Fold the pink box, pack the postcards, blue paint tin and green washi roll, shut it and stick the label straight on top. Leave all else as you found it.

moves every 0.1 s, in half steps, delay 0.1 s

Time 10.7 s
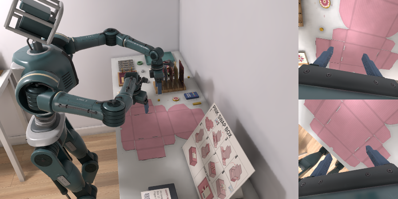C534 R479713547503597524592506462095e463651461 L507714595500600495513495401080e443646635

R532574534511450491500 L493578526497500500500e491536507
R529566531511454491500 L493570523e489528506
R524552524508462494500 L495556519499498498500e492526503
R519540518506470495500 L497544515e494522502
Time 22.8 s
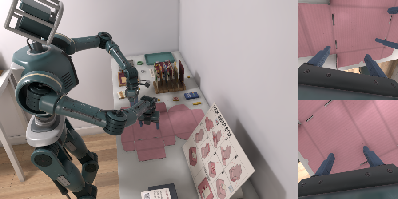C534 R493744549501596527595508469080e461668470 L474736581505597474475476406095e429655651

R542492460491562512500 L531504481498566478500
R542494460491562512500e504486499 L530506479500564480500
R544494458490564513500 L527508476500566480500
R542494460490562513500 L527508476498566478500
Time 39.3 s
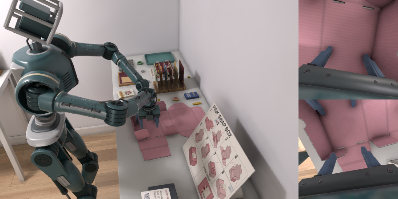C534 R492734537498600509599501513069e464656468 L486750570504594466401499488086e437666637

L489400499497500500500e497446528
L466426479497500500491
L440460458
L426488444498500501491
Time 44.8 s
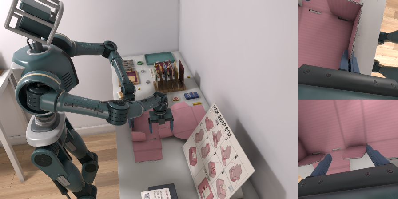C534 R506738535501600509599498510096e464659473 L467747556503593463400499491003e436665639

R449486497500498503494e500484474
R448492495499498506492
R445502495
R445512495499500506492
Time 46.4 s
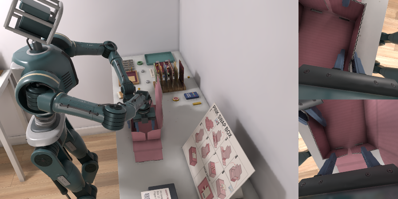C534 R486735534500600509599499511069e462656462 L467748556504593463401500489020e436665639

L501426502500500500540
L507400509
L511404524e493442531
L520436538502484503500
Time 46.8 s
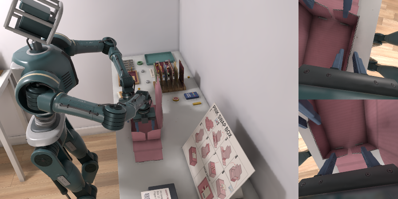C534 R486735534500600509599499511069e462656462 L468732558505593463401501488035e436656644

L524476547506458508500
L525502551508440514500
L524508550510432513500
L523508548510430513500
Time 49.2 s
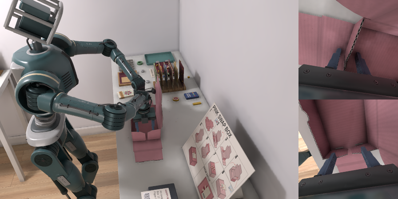C534 R486735534500600509599499511069e462656462 L482751589507600501509500400040e436663640

L501508502500500500491
hold
L500508497498500501491
hold
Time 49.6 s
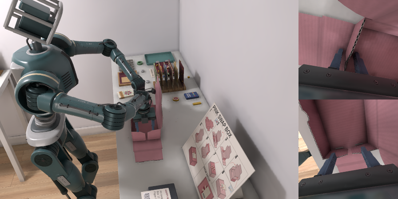C534 R486735534500600509599499511069e462656463 L483751589507600501509500400031e436663640

L499508498500500500491
hold
L500508500500500500493
hold
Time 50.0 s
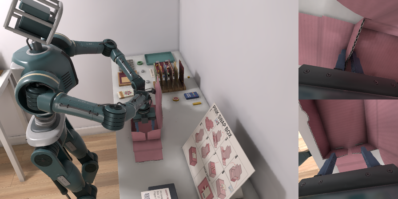C534 R486735534500600509599499511069e462656462 L483751589507600501509501400016e436663640

L500508500498500501497
hold
L500508500500500500497
hold
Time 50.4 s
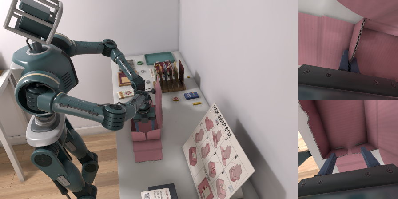C534 R486735534500600509599499511069e462656462 L483751589507600501509500400003e436663640

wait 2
L500512500
L500520500
L500524500
hold
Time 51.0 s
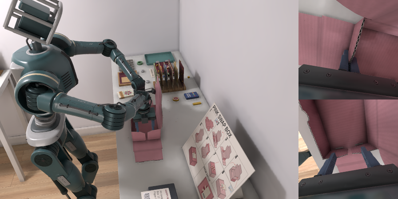C534 R486735534500600509599499511069e462656463 L483751589507600501509500400003e436663640

R496520498
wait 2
R495520514
R493512526
R483478514e504482502
R478444484501504502500e498462468
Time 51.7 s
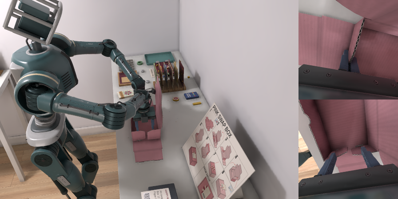C534 R486735536500600509599499511069e463657465 L483751589507600501509500400003e436663640

R491446456504518505500
R504474441506534511510
R510494441507550515500
R509500450509562518500
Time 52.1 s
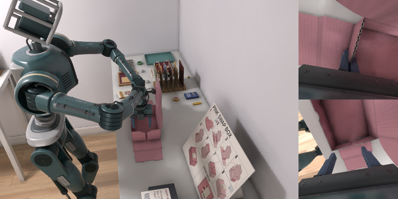C534 R483726529497599511600503498075e461651455 L483751589507600501509500400003e436663640

R508502455510566520500
R510500454510566520500e472502451
R510500454510566520500e470500452
R511502456510566520500e467500452
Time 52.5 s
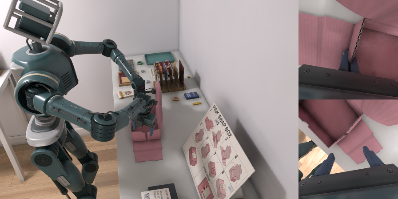C534 R484725518491597521586518453079e455653443 L483751589507600501509500400003e436663640

R512510457510566520500
R515518460510566520500
R514530466509566518500 L500520500497500500500
R513538472511564517500 L500516500494500499500
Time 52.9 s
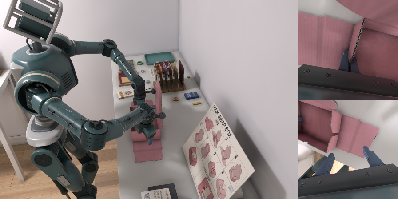C534 R486726509491594533550533420079e448654434 L483751589507600501509500400003e436663640

R517550469510554515500 L500512500492500499500
R518562468506540511500 L500508500492500499500
R510572484502520506500e502522509 L500504500492500499500
R504570505501506502500 L500500500493500501500
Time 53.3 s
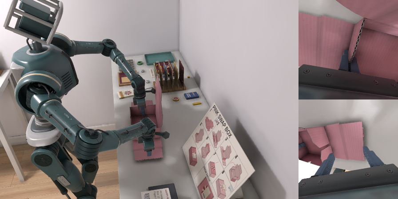C534 R489737502496591542511542410079e443659430 L483751589507600497509496400003e435663641

R500546523 L500500500494500499500
R496514531
R497490528 L500502500503500500500
R499474521 L500504500508500501500
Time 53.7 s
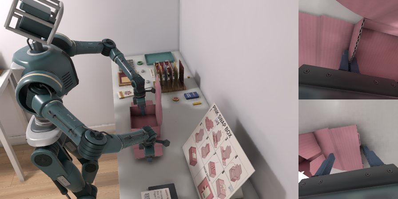C534 R489746506496590542508543410079e445663434 L483751589508600494508493401003e434663643

R499458518 L500510500508500501500
R497446525 L500518497506500501500
R497440535 L500520497503500500500
R498442542
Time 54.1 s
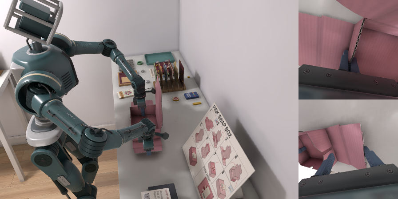C534 R489738510497591542508542410080e446660434 L483751589507600500509500400003e436663640

R498446550498500501500
R498452555497500500491e527478527
R499460557497500500500e529480533
R496470556496500501500e530484538
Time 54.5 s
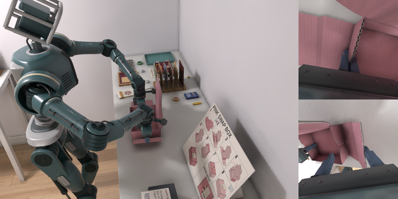C534 R488726520497591541508541409078e450655437 L483751589507600501509500400003e436663640

R496480556496500501491
R498488555496500501500
R499498554497500500491
R499506557497500500500
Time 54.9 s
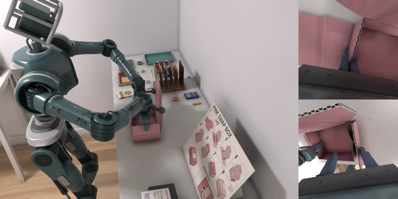C534 R486721533497593537508537407058e458653448 L483751589507600501509500400003e436663640

R498518555496500501491
R498524552496500501500
R499528544494500499500
R500530533e511506537
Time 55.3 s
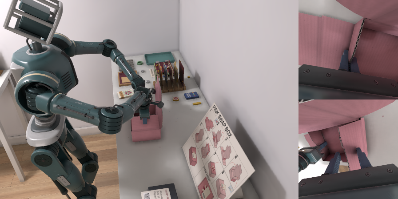C534 R486723543497594534508534406045e461654457 L483751589507600501509500400003e436663640

R500532523497500500500
R501530512497500500500
R502522499
R503516488500500500491
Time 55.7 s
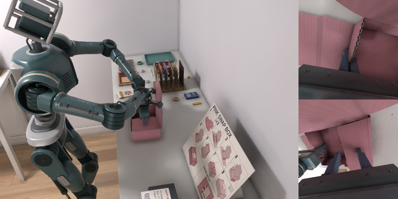C534 R485729548498595531508531405045e463656463 L483751589507600501509500400003e436663640

R504512479
R505510481
R503508488500500503491
hold
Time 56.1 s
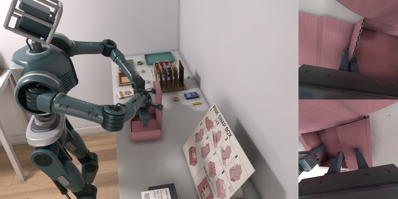C534 R485731545498595531508531405035e462657461 L483751589507600501509500400003e436663640

R503506498500500500491
hold
R503504498500500500494
hold
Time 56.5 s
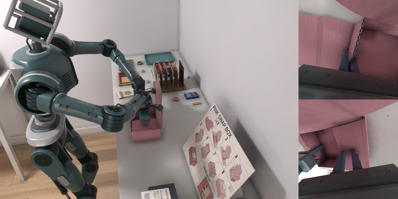C534 R485731544498595531508531405014e462657461 L483751589507600501509500400003e436663640

hold
R503504500497500500500
R503508500482500499500
R503512498468500497500
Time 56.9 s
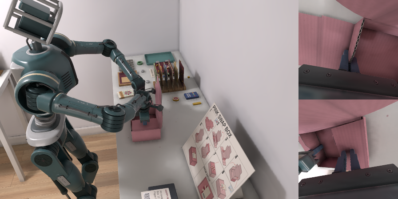C534 R486731544498596528508529405012e463656463 L483751589507600501509500400003e436663640

R502510493460500498500
R503504485460500498515
R504502482470500498500
R505502483484500500525
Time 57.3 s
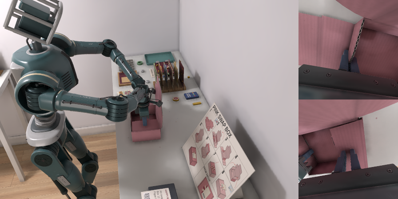C534 R486732542500600501509501400022e465653475 L483751589507600501509500400003e436663640

R505502483
R503502485500500500521e501490492
R503502485503500500500e499492483
R505504486508500501518
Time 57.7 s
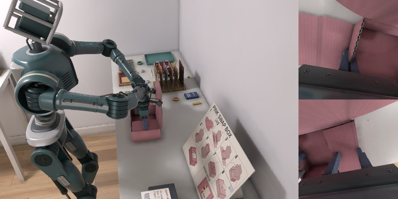C534 R486732539500600497509497400051e465652474 L483751589507600501509500400003e436663640

R504510492524500502500
R503514498535500503500
R503510498525500503500
R503506500
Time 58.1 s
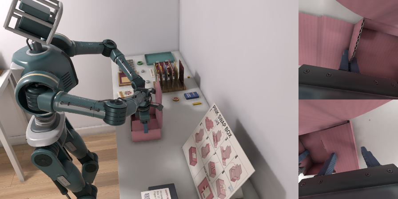C534 R486733537499599513509513401069e463654464 L483751589507600501509500400003e436663640

hold
R503504500500500500500
hold
R503504500
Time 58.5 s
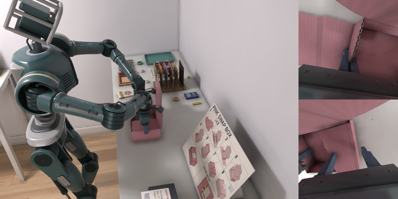C534 R486734537499598517509517402069e462655462 L483751589507600501509500400003e436663640

R502512509492500499500
R501520514484500500491
R501528512482500499500
R503532500482500499500
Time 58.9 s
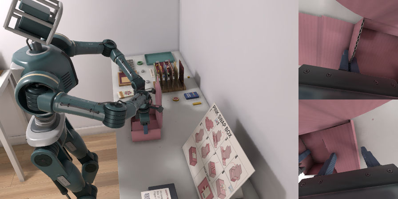C534 R486736538499599512509512401066e463655466 L483751589507600501509500400003e436663640

R502534493484500500494
R504536492489500499500
R503538490493500501494
R502538493e499512511
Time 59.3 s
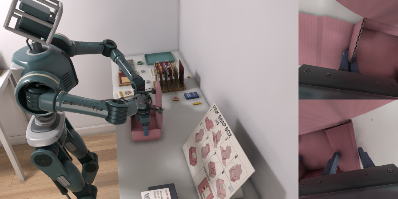C534 R486742538500600501509501400054e464658472 L483751589507600501509500400003e436663640

R503538490500500500493
R503534488
R505520486500500500494
R505504486
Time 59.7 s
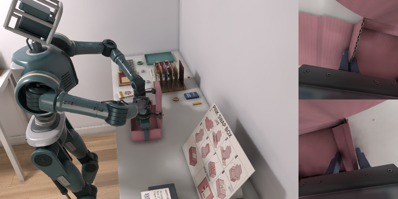C534 R486749536500600501509501400041e464661473 L483751589507600501509500400003e436663640

R505494486500500500492
R503490488499500498500
R505492491497500492491
R505496496497500487500
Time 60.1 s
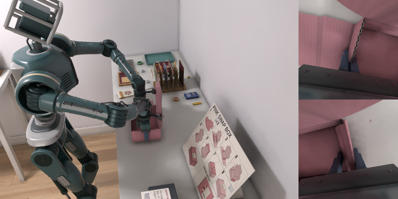C534 R486749534501600501509501400029e463660471 L483751588507600500508499400003e436663640

R503498500500500490500
R502498503501500494491
hold
R502502506500500500491
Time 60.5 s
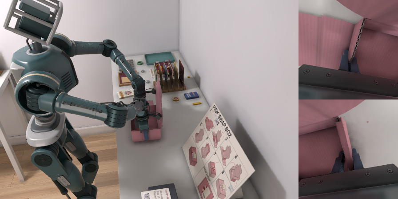C534 R487748533507600501508500400019e463659469 L483751588507600499508499400003e436663640

R502512506
R501522507
R499530508500498500493
R499536508
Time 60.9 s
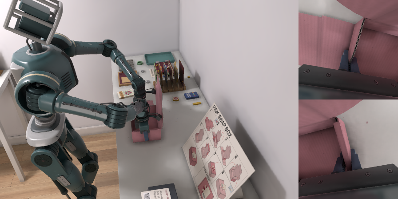C534 R487749533507600501508500400015e463660469 L483751588507600501509500400003e436663639

R497532512501500502496
R497520512501500502500
R497520512501500502496
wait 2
R498520507 L497520502498500501517
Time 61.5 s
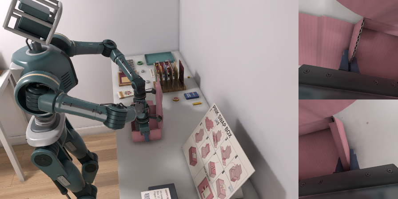C534 R487751532508600500508499400009e463662470 L483751589507600501509500400003e436663640

R497520502 L497518500
L500502477
R498520501 L502478463501502502500
L500438464500502500500e513468495
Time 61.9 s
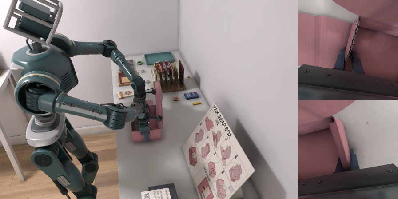C534 R487751532508600500508500400009e463662470 L483751587507600501509500400020e437664639

L500406487e504446518
L496400508497500500500e493444531
L496410524493500501540
L493442553482500504540
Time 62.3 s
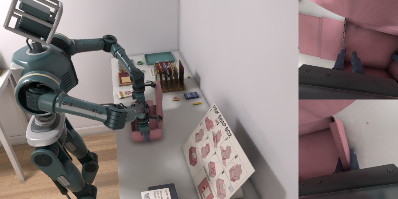C534 R487751532508600501508500400009e463662470 L482734583508600500508499400020e438655641

L492474580472502504540
L490494594468502505540
L491500596467502503540
R498516501503500500500 L496514592467500503533
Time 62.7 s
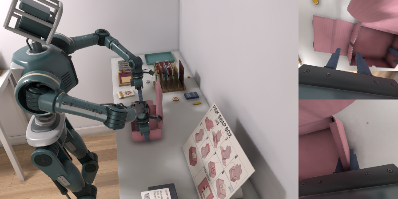C534 R487751532508600500508500400009e463661470 L480725598506598482507482402047e424652656

R498514501506500501500 L501534588468500505500
R498510501507500502500 L507558573475502504500
R498506501507500502500 L512576554484502500500e498532494
R498502501507500502500 L508582524e512532486
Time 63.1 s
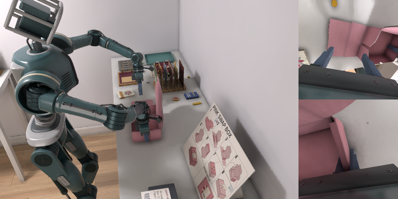C534 R487751532507600503509502400009e463662468 L479732616503592461508461408080e412656663

R498500501507500502500e500494490 L504576499498500501500e517532479
R498498501 L502546476
L501516466
R498500501497500500500 L501490472502500499500
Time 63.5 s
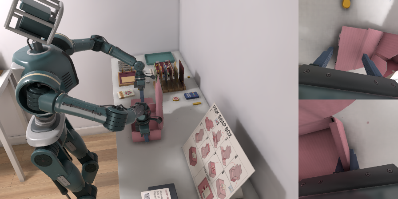C534 R487751532506600507508506401009e462661466 L481747618503590457508457410080e415663660

R500502503493500498500 L501474482
R501510504492500499500 L501456482
R499516506493500501500 L502446476
R498518504 L503442468
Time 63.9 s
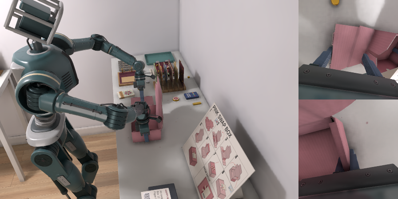C534 R487751532507600502508501400009e463661469 L481742613503591458508458409081e415661660

L504442459
L506446452500500500500e513476497
L507452447503500500491e519478492
L507460444504500502500e529480485
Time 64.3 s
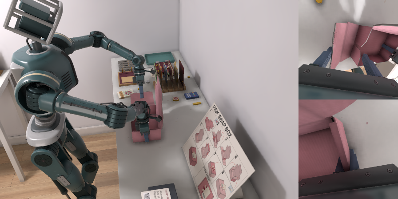C534 R487751532508600500508499400009e463661470 L481729605504591459507458409081e417656661

L505470445504502502500
L505482445503502500491
L505492445503500500500
L507498444503500500491
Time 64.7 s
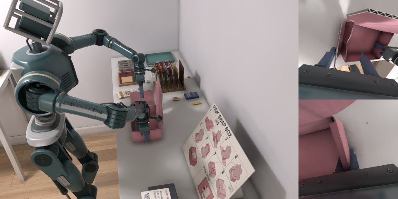C534 R487751532508600500508499400009e463661470 L482722593503592462507462408063e423653657

L507506447506500501500
L507516447506500501491
L507524447
L505528458503500500500
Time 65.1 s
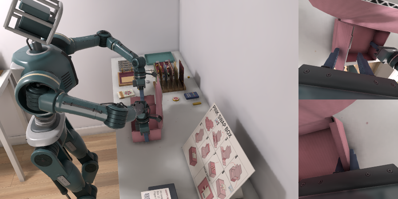C534 R487751532508600500508500400009e463661470 L483722581503594466507465406046e430653651

L504530469503500500500
L504530479503500500500
L501530489504500502500e512506483
L501524502e505502493
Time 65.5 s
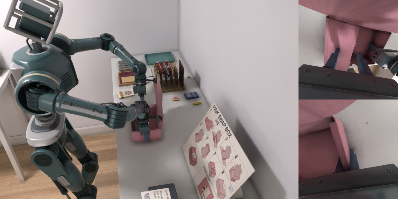C534 R487751532508600500508500400009e463661470 L484729574503595469507469405046e435656644

L500516513500500500491
L499512521
L499510521
L501508514498500501491
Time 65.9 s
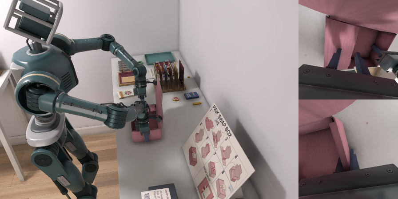C534 R487751532508600500508500400009e463661470 L484731575503595470507469405036e434656645

hold
L501504504501500502491
L501504504501500502500
L501504502498500501493
